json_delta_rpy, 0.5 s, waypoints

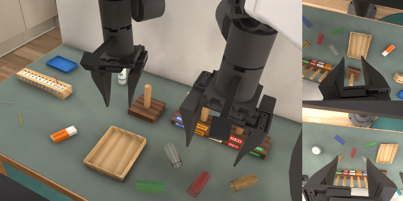R 298 -149 202, -1 2 -100, 0 100 2, 75. L 355 61 168, -8 -15 -99, -31 94 -12, 44. Camera -21 -184 546, 70 32 -64, 46 -89 5

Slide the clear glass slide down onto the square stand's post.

{"right": {"position": {"x": 0.0, "y": 0.1, "z": 0.0}}, "left": {"position": {"x": 64.5, "y": -105.1, "z": -110.4}, "rotation": {"roll": -3.6, "pitch": 16.9, "yaw": 24.5}}}
